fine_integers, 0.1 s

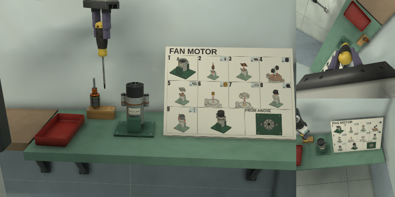R 657 -234 327, -1 0 -100, 68 74 -1, 33. Camera -285 -422 472, 94 5 -34, 6 -100 0
65741,-23439,32729,-11353,-29190,35,3272

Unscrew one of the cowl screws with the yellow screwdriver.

67264,-28120,34629,-13024,-28575,-10,2356
